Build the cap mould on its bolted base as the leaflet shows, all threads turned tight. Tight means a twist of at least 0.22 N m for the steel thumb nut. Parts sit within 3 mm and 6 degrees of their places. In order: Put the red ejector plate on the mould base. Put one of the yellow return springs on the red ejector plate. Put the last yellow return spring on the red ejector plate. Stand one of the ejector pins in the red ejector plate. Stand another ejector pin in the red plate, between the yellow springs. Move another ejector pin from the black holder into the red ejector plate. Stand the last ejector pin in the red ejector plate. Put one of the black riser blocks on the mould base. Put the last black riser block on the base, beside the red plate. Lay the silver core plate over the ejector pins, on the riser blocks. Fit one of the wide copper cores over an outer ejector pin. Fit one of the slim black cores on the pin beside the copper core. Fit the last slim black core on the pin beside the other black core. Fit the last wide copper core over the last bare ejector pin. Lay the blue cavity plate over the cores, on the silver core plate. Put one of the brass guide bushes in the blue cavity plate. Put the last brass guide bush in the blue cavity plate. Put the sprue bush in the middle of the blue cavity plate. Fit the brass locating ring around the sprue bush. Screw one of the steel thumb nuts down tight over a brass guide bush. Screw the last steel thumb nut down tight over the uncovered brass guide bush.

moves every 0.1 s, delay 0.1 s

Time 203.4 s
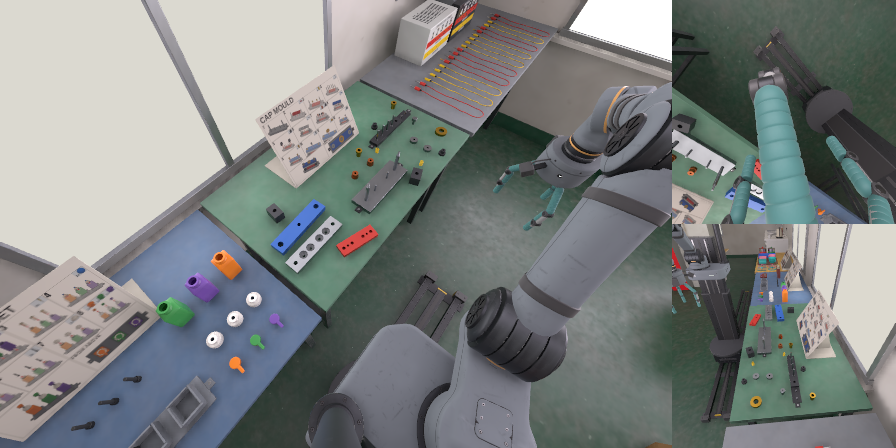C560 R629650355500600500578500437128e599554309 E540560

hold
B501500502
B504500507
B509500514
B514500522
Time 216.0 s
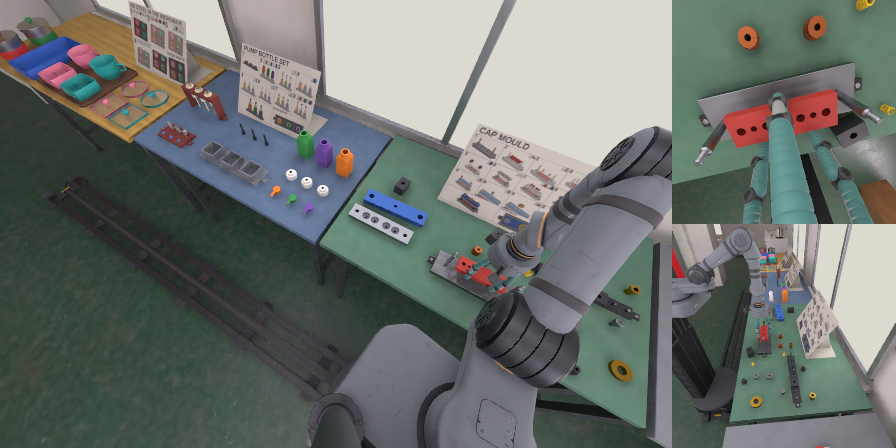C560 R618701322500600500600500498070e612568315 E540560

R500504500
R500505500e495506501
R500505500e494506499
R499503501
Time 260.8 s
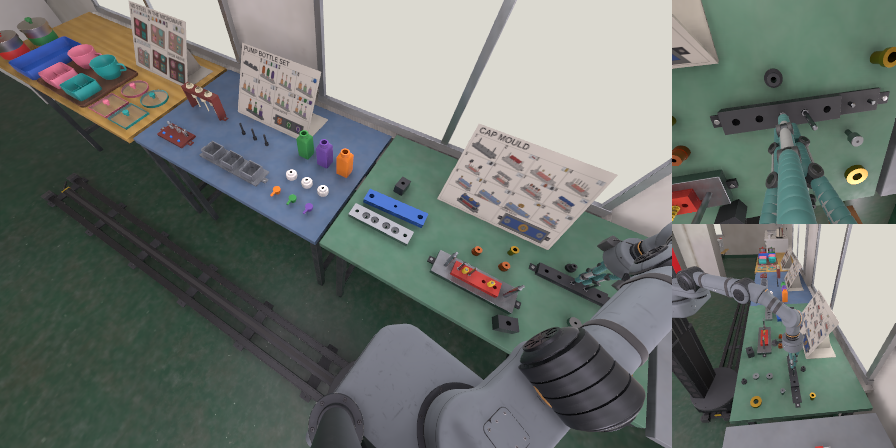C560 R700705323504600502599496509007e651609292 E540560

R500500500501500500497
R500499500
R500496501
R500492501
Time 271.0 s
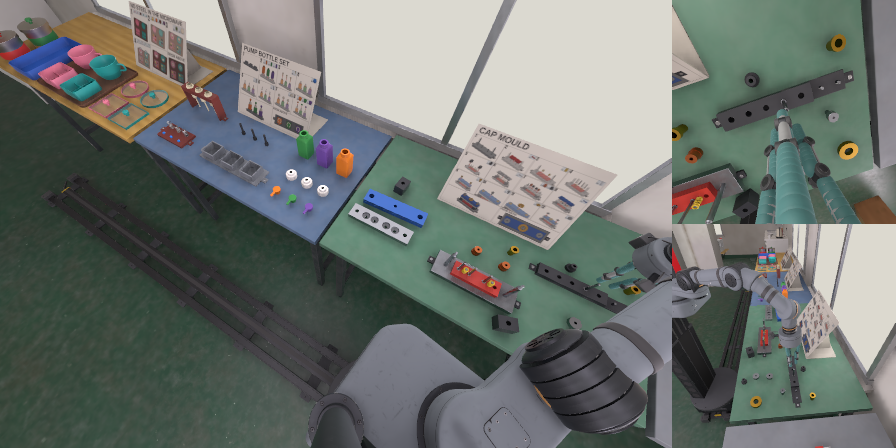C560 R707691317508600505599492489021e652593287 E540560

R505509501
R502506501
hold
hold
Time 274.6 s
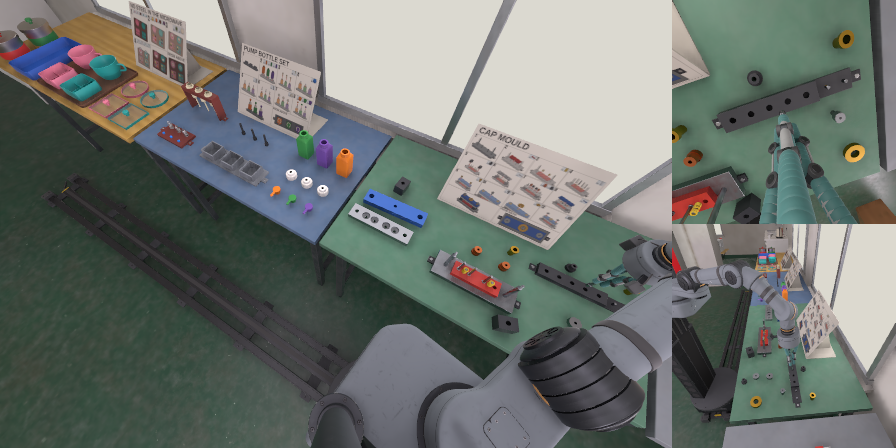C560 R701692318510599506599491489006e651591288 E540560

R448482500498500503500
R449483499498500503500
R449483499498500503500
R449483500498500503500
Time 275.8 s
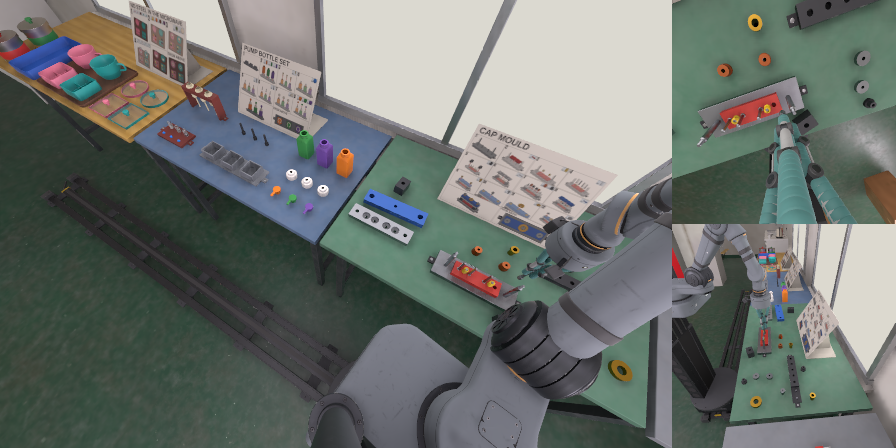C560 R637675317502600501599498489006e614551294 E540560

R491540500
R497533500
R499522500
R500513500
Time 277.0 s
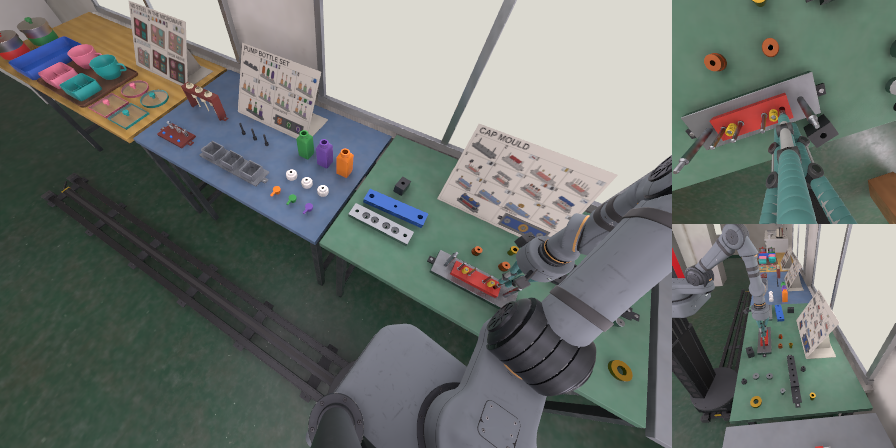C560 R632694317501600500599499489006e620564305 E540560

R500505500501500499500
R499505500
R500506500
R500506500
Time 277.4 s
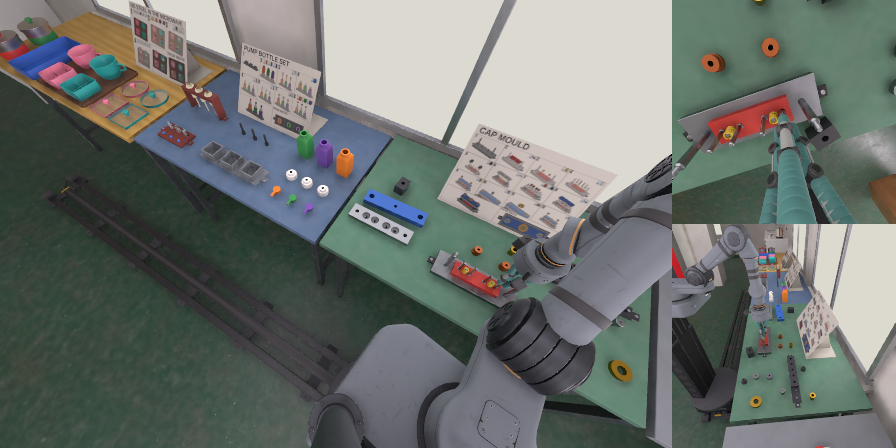C560 R632697317501600501599499488006e621566306 E540560

R500505500
R500505500
R500505500
R500504500
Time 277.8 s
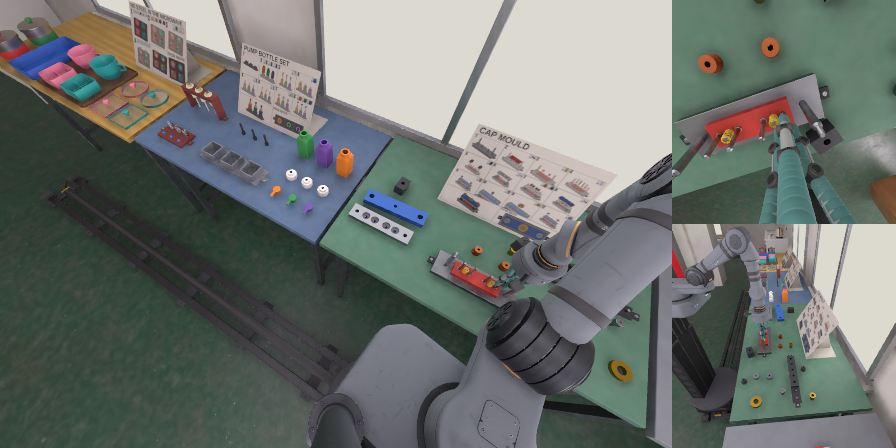C560 R633699317502600501599499489006e622568307 E540560

R500503500
hold
hold
R500500500
hold
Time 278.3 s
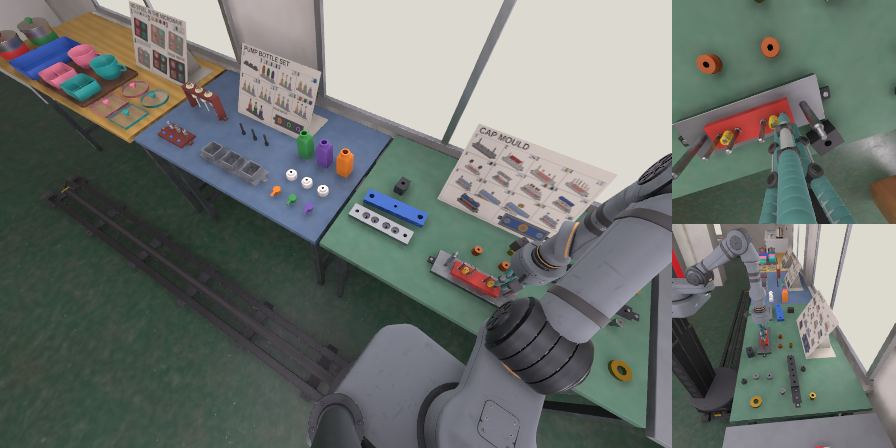C560 R633700317502600501599498488006e623569307 E540560

hold
hold
R500500500500500500509
R500501500
hold
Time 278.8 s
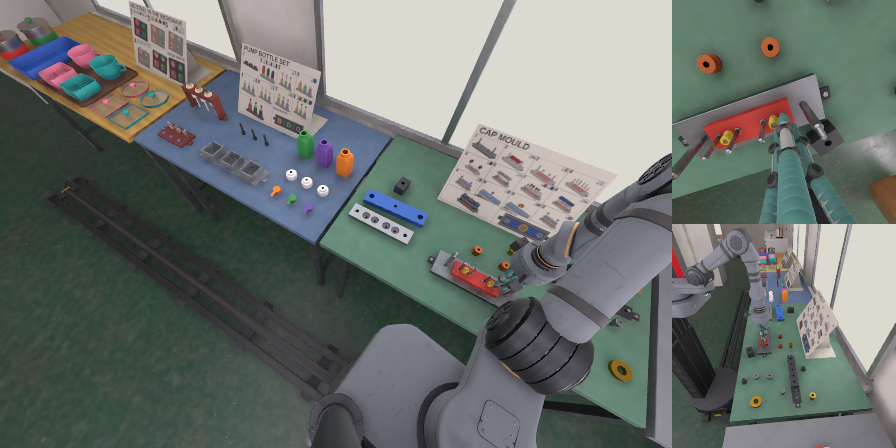C560 R633700317502600501599499488007e622569307 E540560

hold
R500499500
R500496500
R499491500
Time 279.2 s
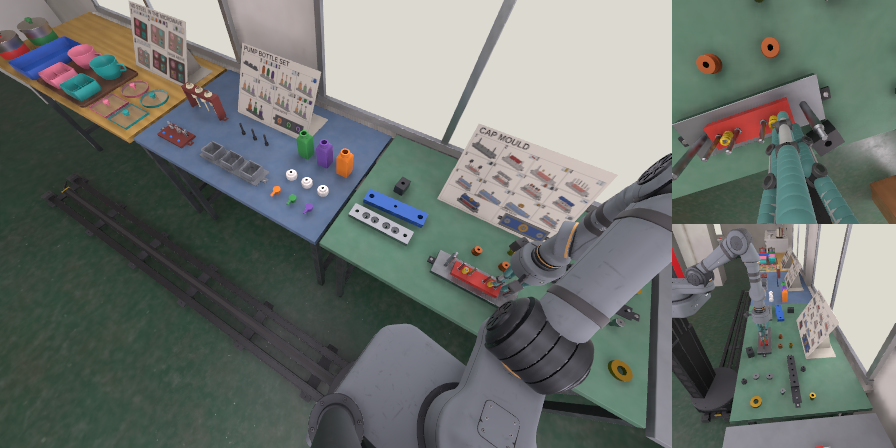C560 R633700317502600501599499488015e622569307 E540560

R500485500
R500479500
R500471500
R500466500
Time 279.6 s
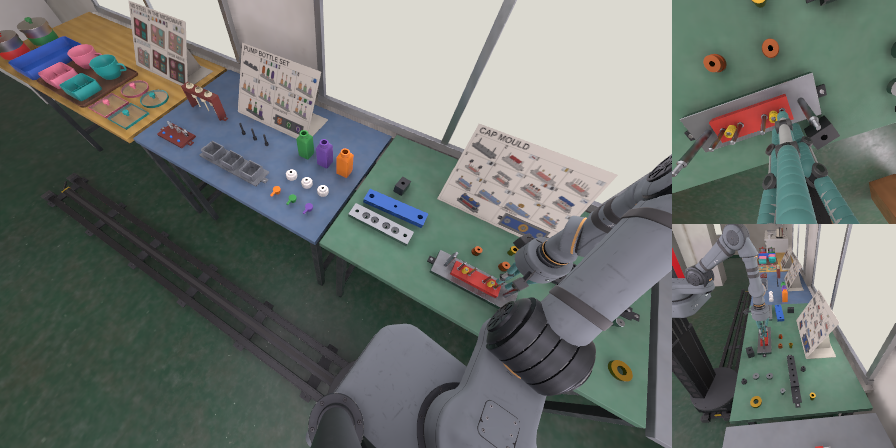C560 R632694317502600501599498489015e620563304 E540560

R500467499
R500473500
R500482500
R500491500
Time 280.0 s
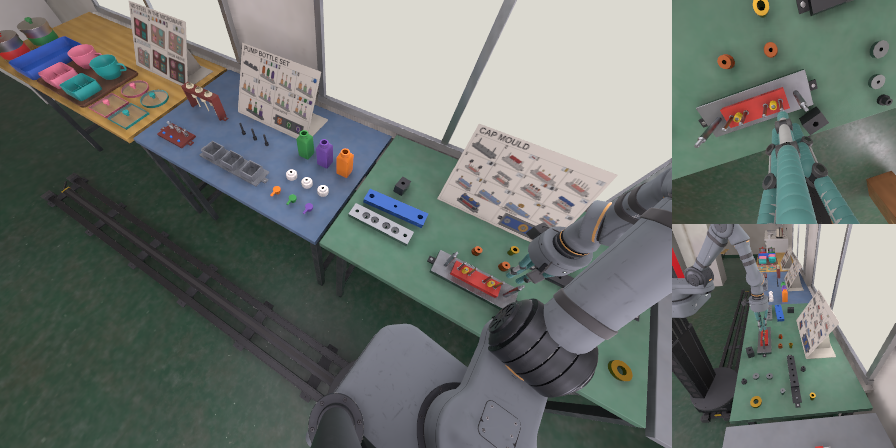C560 R632680317502600501599498488015e613553298 E540560

R500497500
hold
hold
B499502500
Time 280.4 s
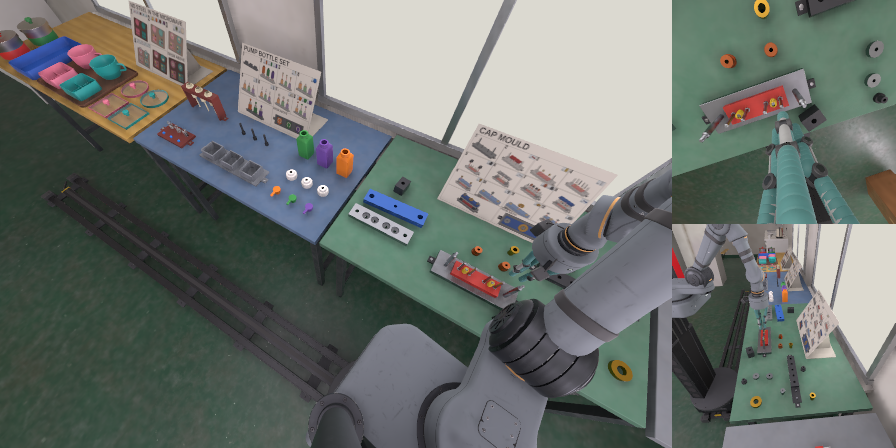C560 R632677317502600501599498488015e612551296 E540560

B498508500
B498519501
B496530501
R498500503 B494540501
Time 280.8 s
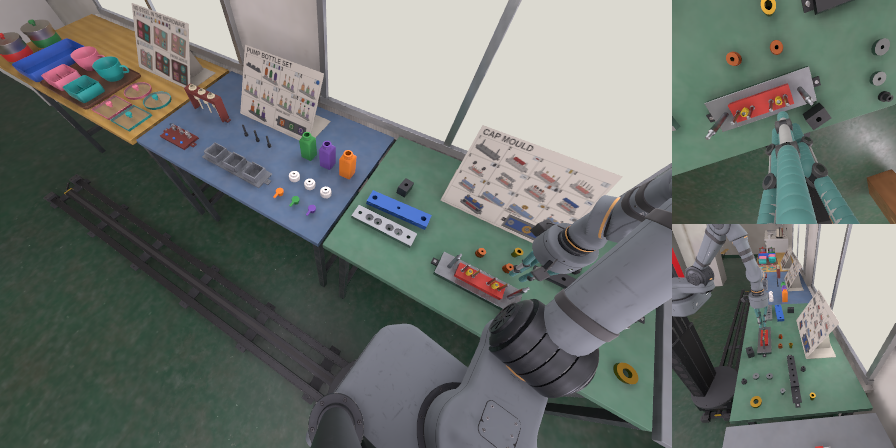C560 R632678317501600501599499488015e613552296 E540560

B493549501
B492556501
B491560502
B491563502
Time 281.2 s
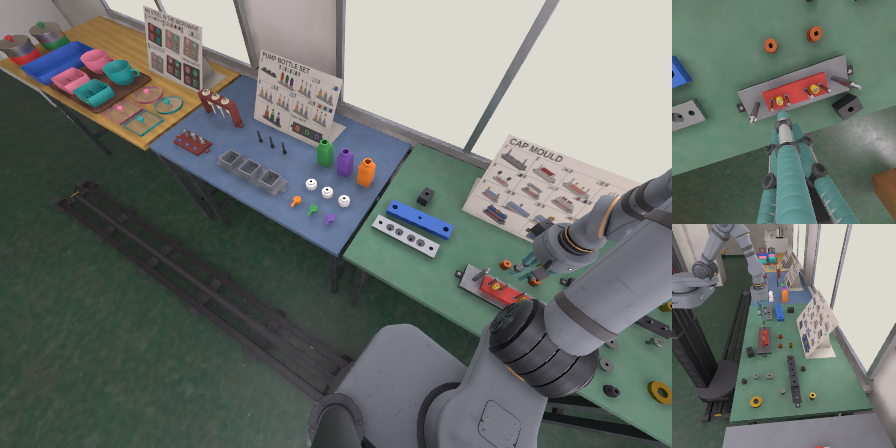C560 R632677317501600501599499488015e615552295 E540560

B491565502
B491564501
B492562501
B492557502
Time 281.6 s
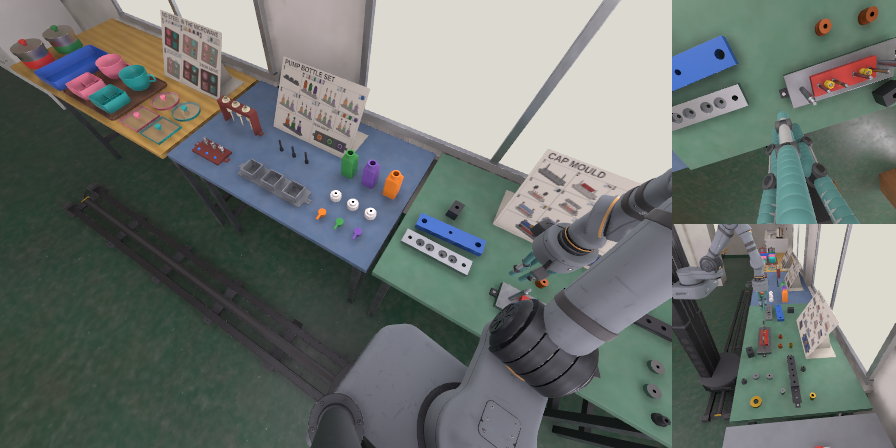C560 R633677317502600501599498488015e615551294 E540560

B493550502
B495542501
B495533500
B496523500
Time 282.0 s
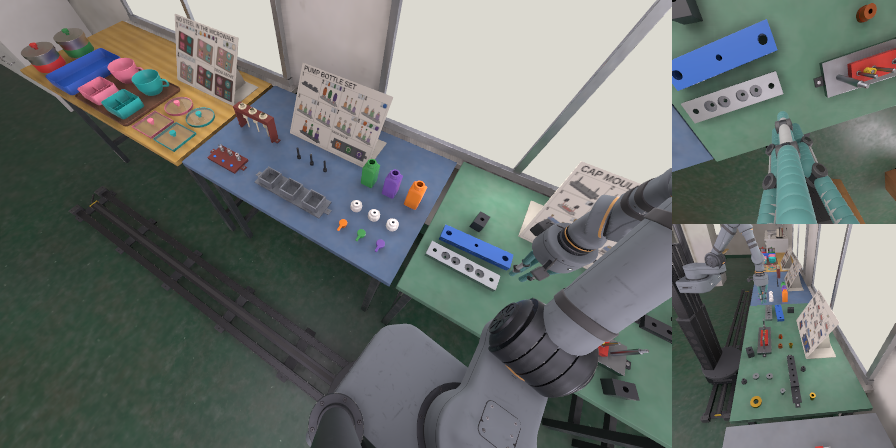C560 R633677317502600501599498488015e614551295 E540560

B499512501
hold
hold
hold
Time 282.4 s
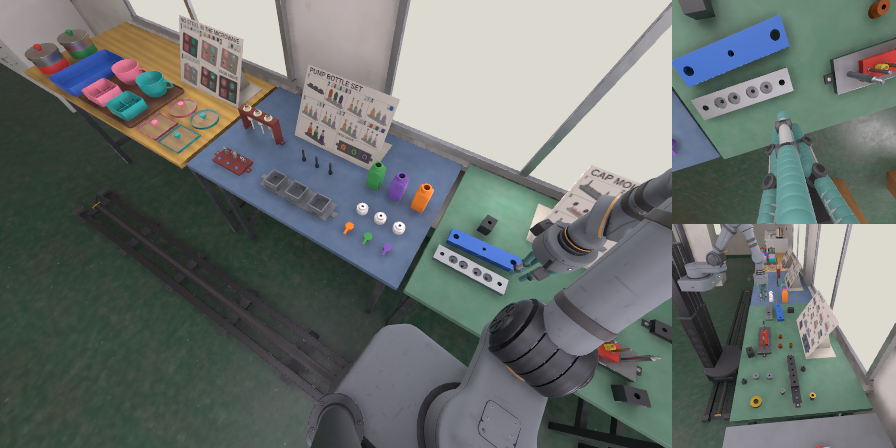C560 R632677317502600501599498488015e612551296 E540560

hold
hold
hold
hold
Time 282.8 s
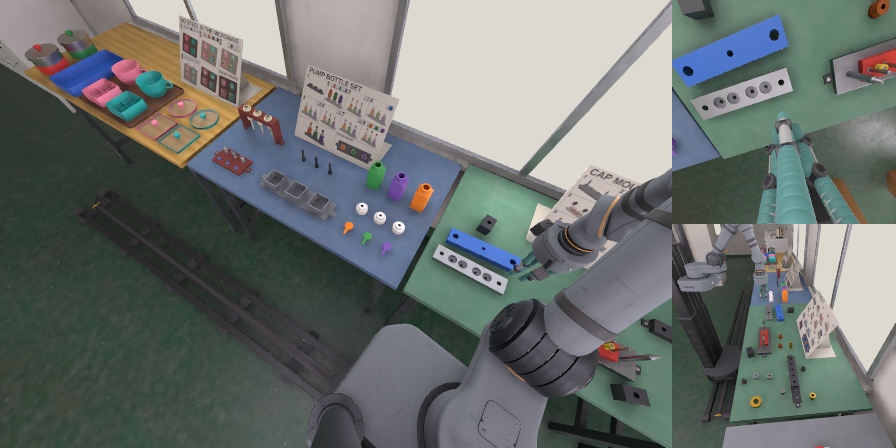C560 R632677317502600501599498488015e612551296 E540560

hold
E493499
E474496
E445491
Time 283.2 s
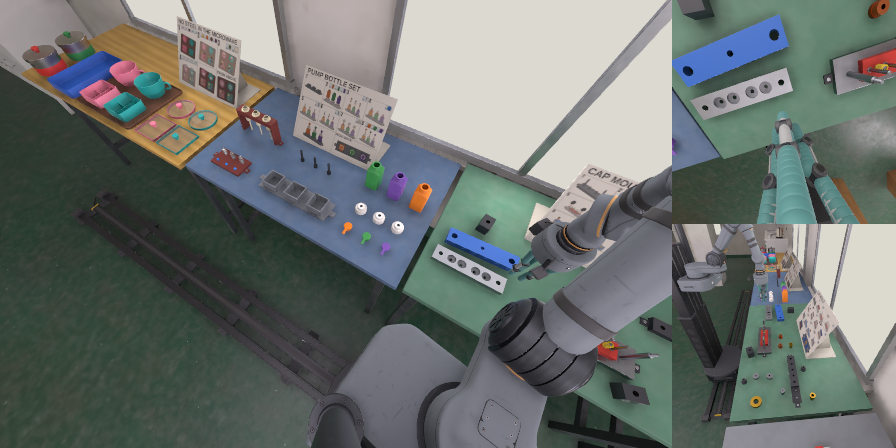C560 R631677319502600501599499490015e611551298 E539560

E413486
E385481
E363477
E350475
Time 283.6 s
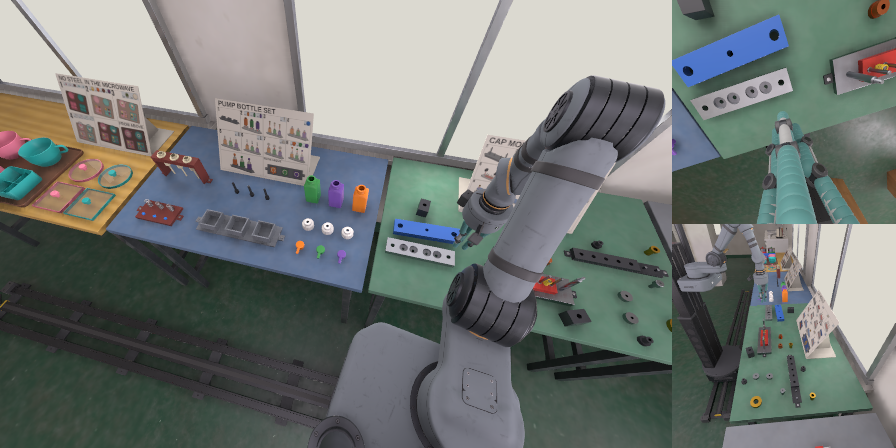C556 R590678359501600501596499528015e580552332 E517557

E347475
E355477
E372479
E398483
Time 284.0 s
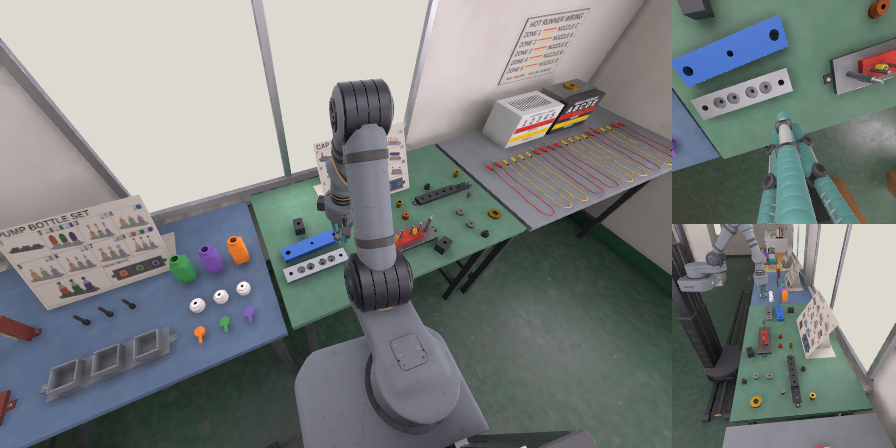C550 R497680382500600502559499581015e505554355 E480550

E430489
hold
hold
hold
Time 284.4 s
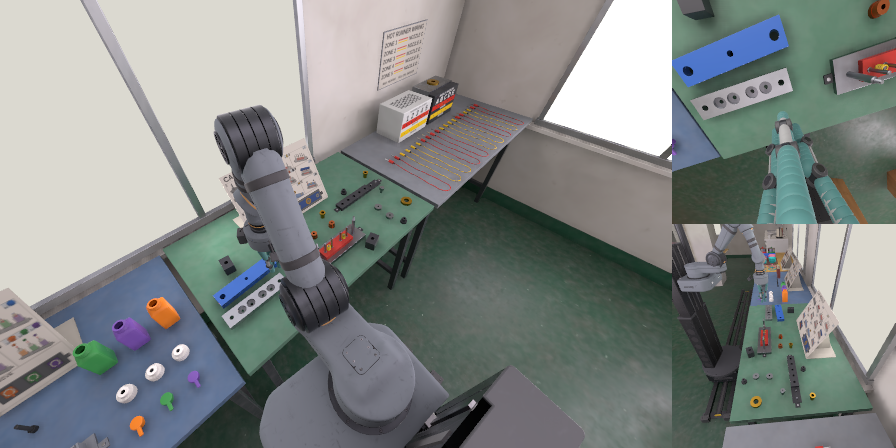C547 R452681372500600502532499595015e468555348 E462548

hold
hold
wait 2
R499495500500500500540
R497491501500500500540
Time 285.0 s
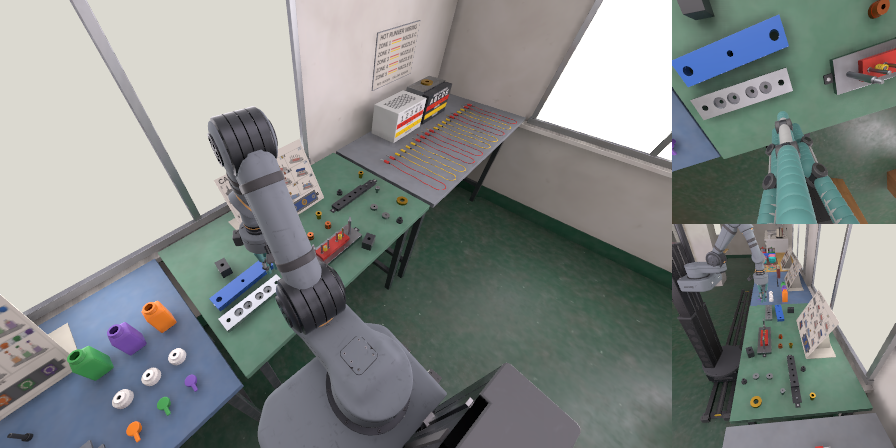C547 R451681371500600502531499595015e467555347 E462548

R487492506500500500540
R475498510500500500540
R465508515500500501538
R459516518501501501500
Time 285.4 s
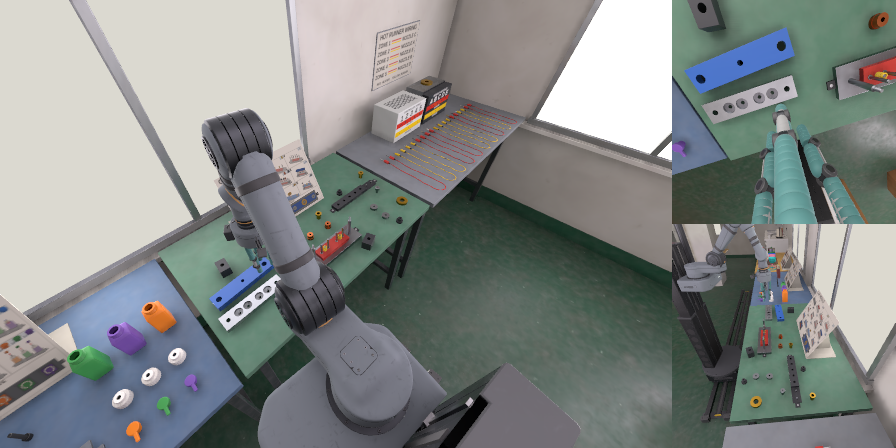C547 R443679375499600502531499595041e465556346 E462548

R457520519501501501500
R456520519502501502500
R456520519
R456520519502501503500
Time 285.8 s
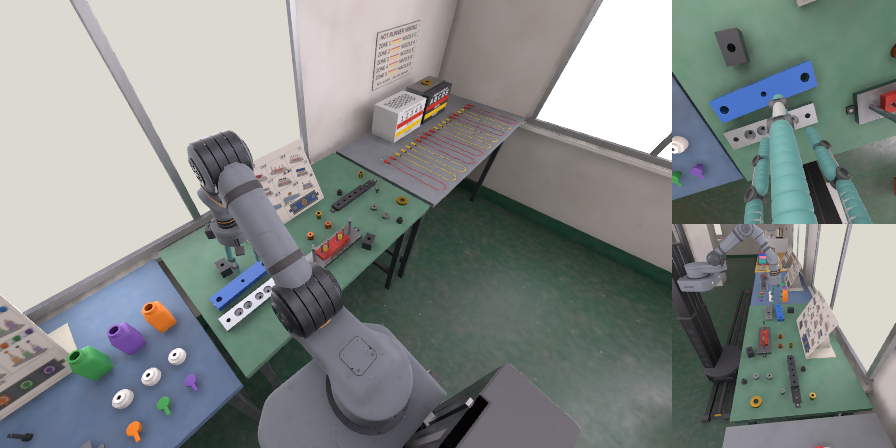C547 R424687382498600503533498594066e453567351 E462548

R456521519
R457521519
R459520519502501502500
R462518517502501503500
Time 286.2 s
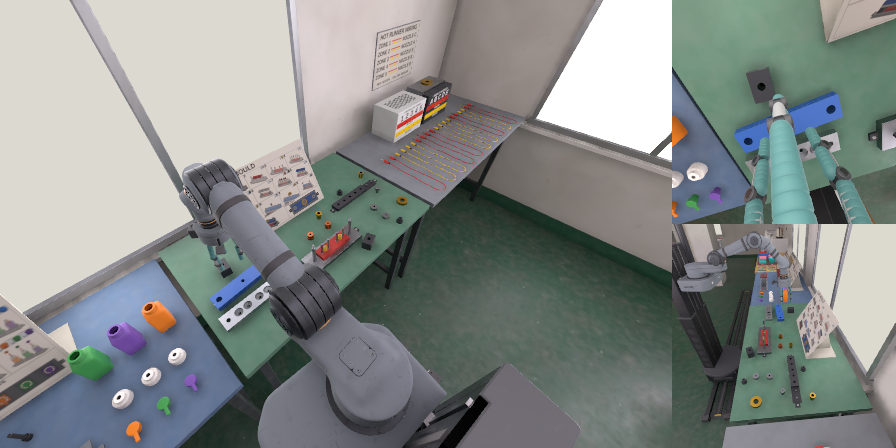C547 R405696390497600503534498594066e443585355 E462548

R471516513
R481515509
R489513506
R495511503
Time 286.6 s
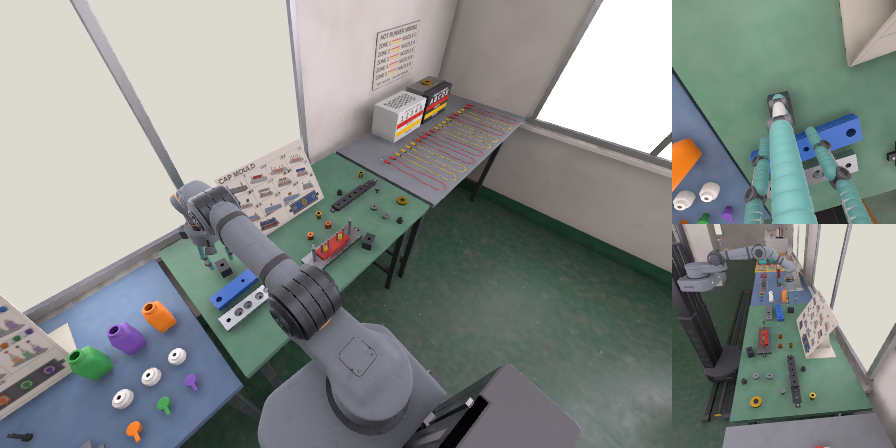C547 R394703394495600504534498594066e437602356 E462548

R498506501
R499502501501500501500
hold
hold
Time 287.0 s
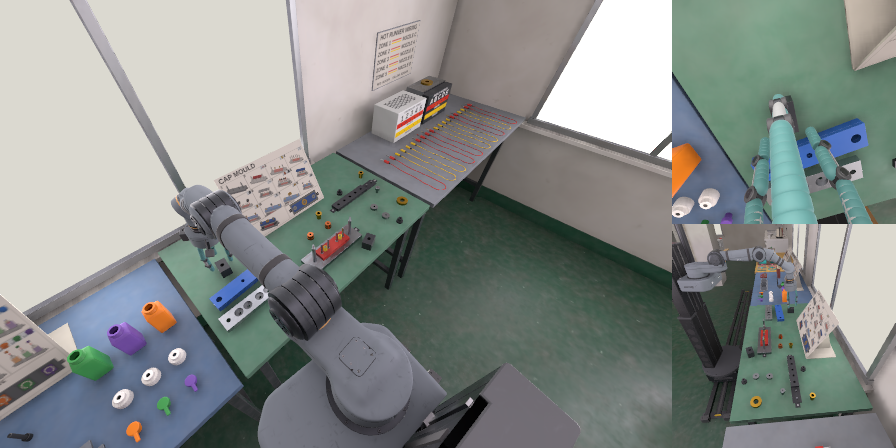C547 R393705395495600505534497594066e437606356 E462548

hold
hold
R500504500
R500508501
R500514501
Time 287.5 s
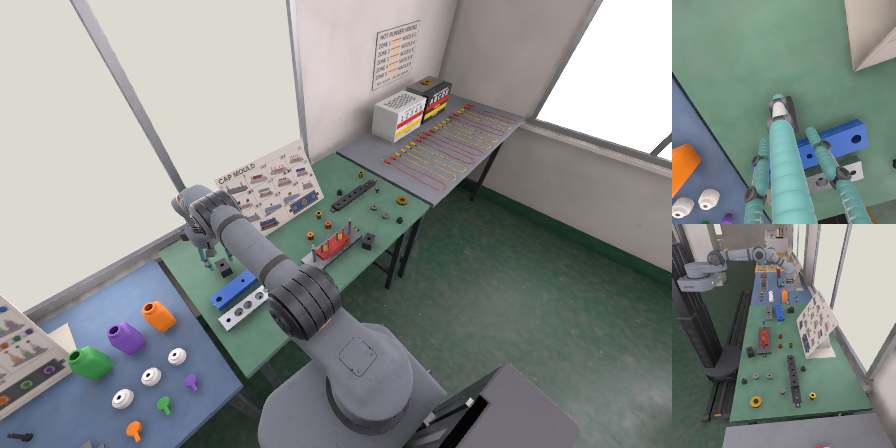C547 R393706395494600505534497594066e437606356 E462548

R500519501
R499518501
R499513501
R500509500
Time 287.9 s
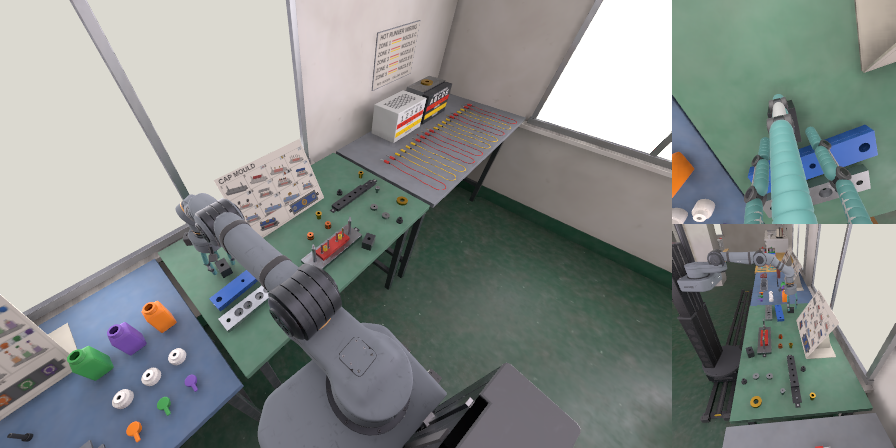C547 R393713395495600505534497594066e437614356 E462548

R500507500
hold
hold
R500500500
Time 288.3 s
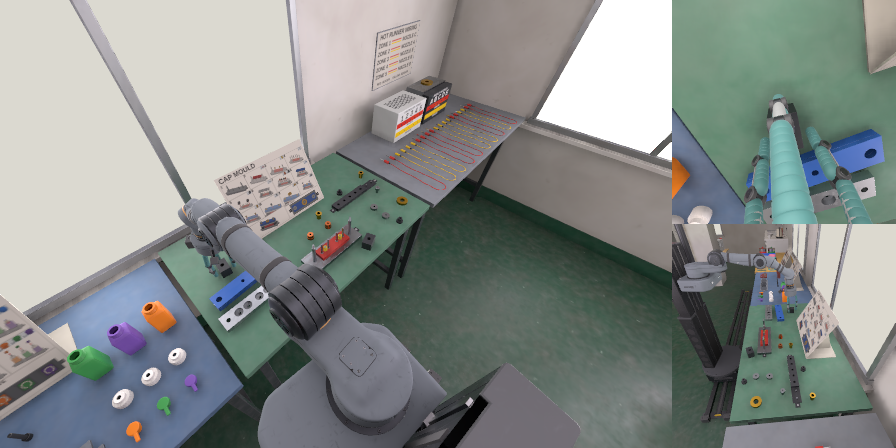C547 R393716395494600505534497594066e437617356 E462548

hold
R500500500500501500474
hold
hold
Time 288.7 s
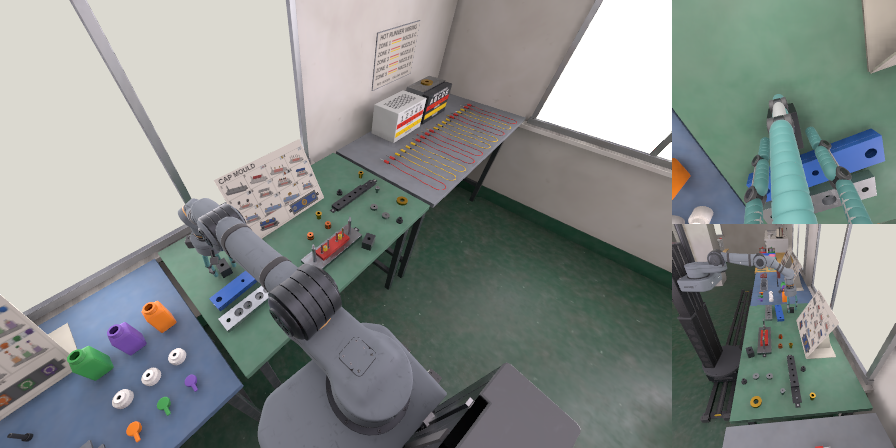C547 R393716395494600505535497594065e437617356 E462548

hold
hold
hold
hold
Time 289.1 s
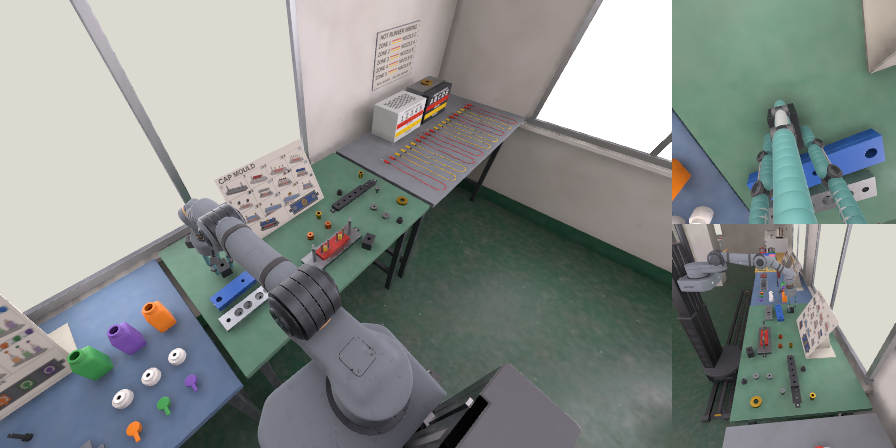C547 R393716395494600505535497594048e437617356 E462548

hold
R500500500500499500490
hold
R500499500
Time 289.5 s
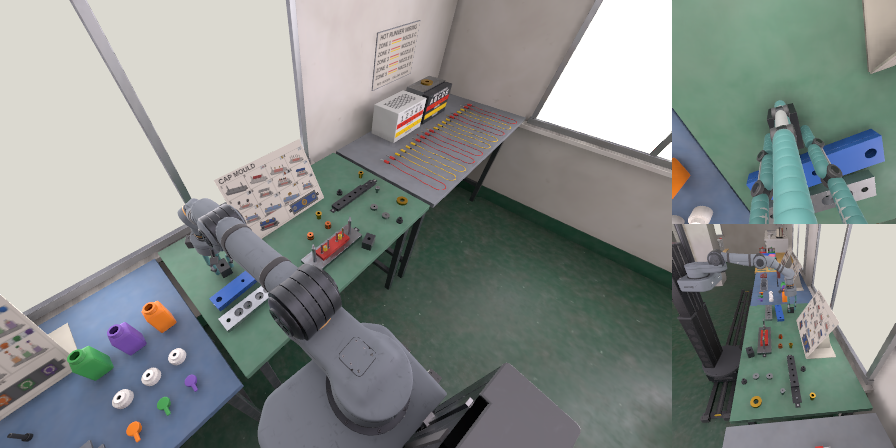C547 R393716395495600505534497594047e437617356 E462548

R500495501
R502489501
R509481501
R519475501
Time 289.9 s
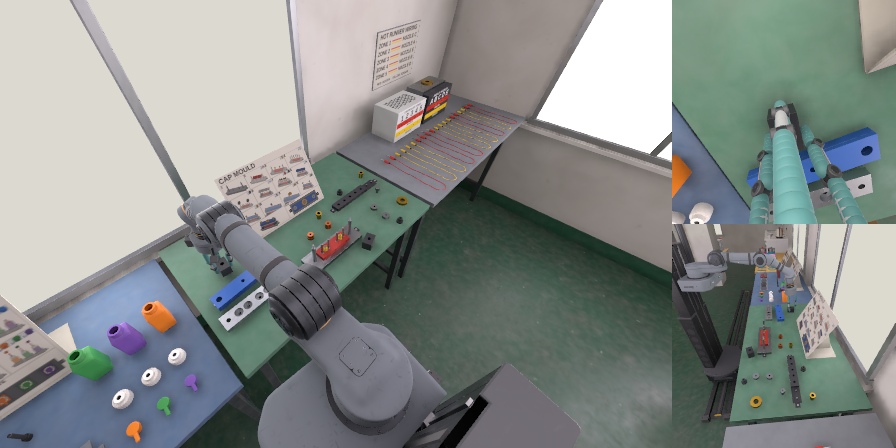C547 R394713395494600505534497594047e437614356 E462548

R533475503
R544479503499499499500
R550482503498498498500
R551482503498497498500
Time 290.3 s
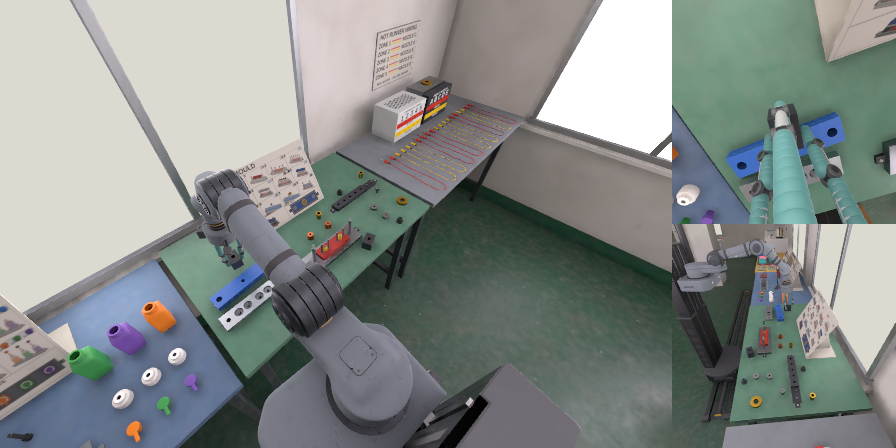C547 R409703397494600506533497594047e443594359 E462548

R550482503498497498500
R550483503498498498500
R550483503498498497500
R550483503498498498500
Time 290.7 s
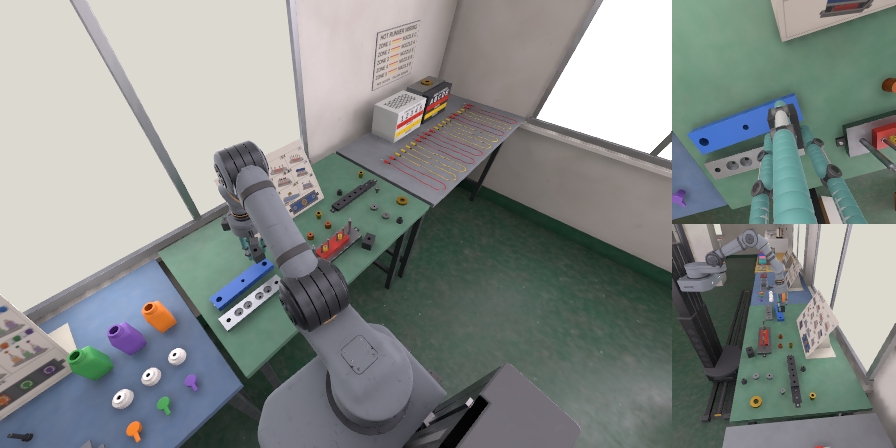C547 R431696399495600504530497595047e456580363 E462548

R550483503498498498500
R550483504498498498500
R549483504498498498500
R549483504498498498500
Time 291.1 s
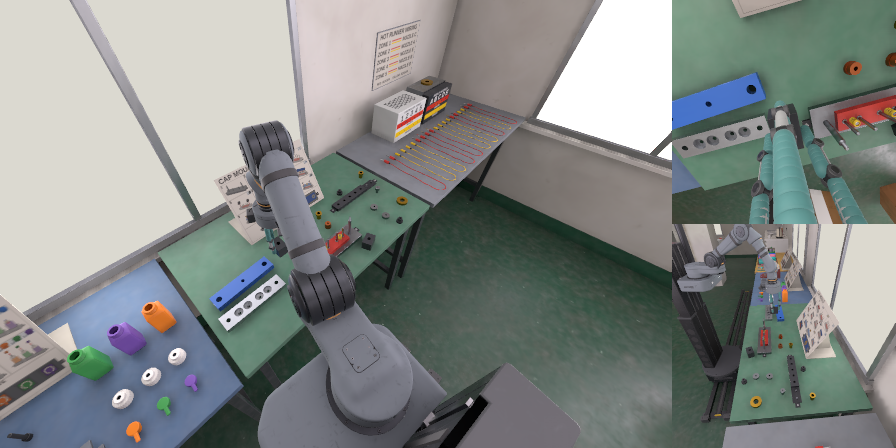C547 R453688402497600502526498596047e470570366 E462548

R549483503498498498500
R547484503499498498500
R540488503499498499500
R531493503
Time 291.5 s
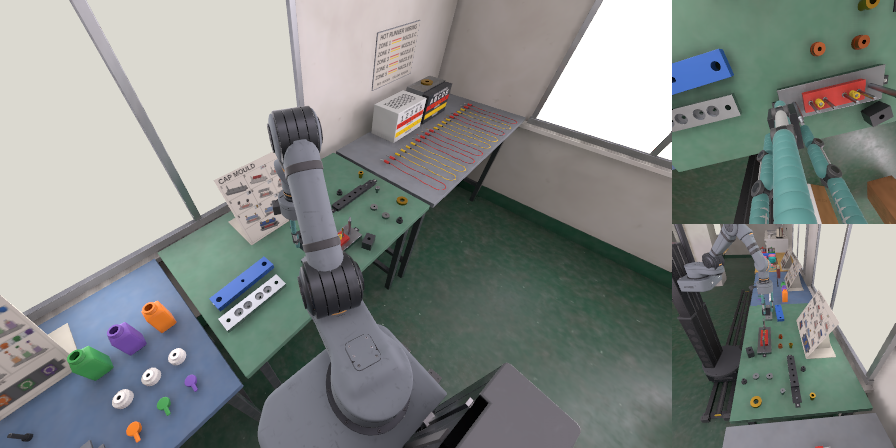C547 R473681404499600501523499597047e484563367 E462548

R519501502
R508507501
hold
R500501499
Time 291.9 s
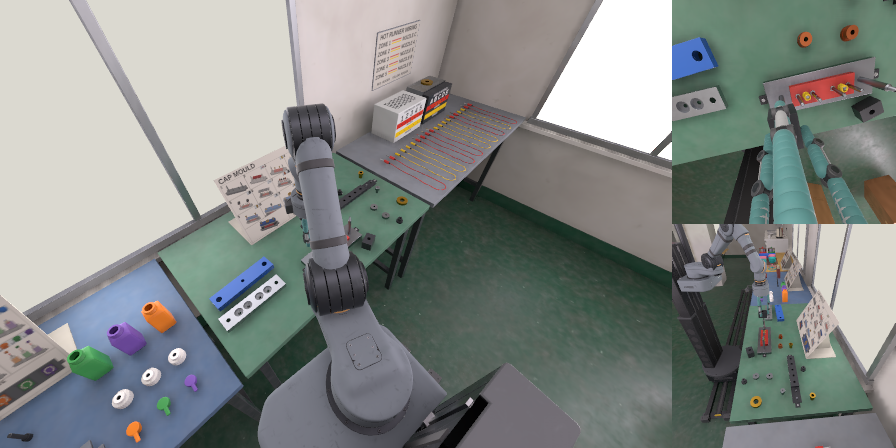C547 R481682404500600500523500597047e491562368 E462548

hold
hold
R500503501501500501500
R500506501503500502500
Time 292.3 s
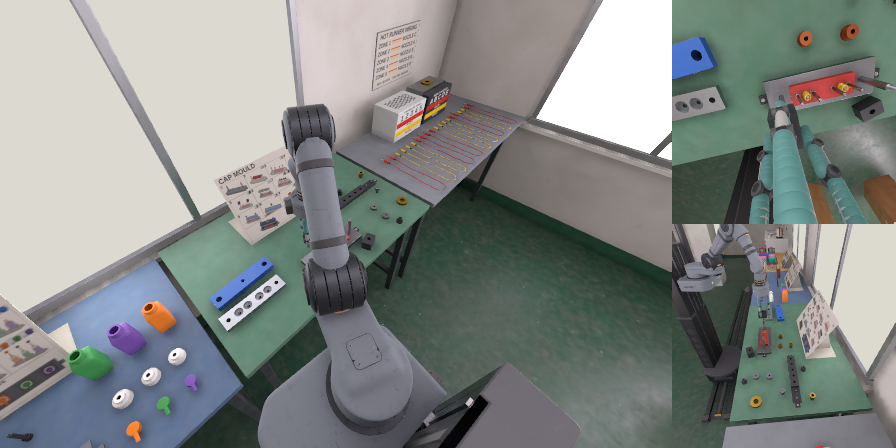C547 R481682404499600500523500597047e490562368 E462548

R501508500503500503500
R501507500502500503500
R501508500
R500508500501500500500
